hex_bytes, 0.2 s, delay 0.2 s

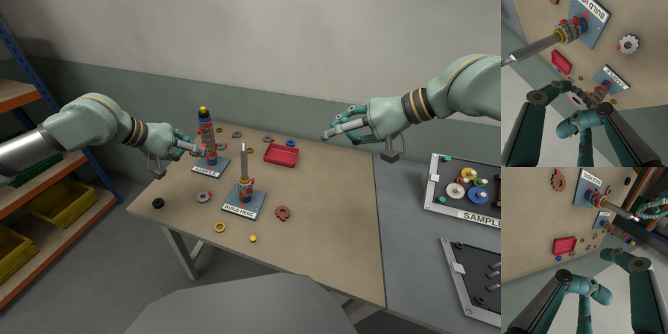R 207 283 412, -58 69 43, -56 -72 41, 50, tips 0 28 102, 31 18 147, -31 18 147. L -164 359 443, 52 71 47, -53 70 -47, 46, tips 0 -28 102, 29 -14 150, -29 -13 151. Base. Head -9 43. Camera 554, 0 68 73, 100 0 0

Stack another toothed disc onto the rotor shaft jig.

7907FC765800800800A4E8008008008008008008008008009D369081482174A748C86800800800800800800800800800800800800800800
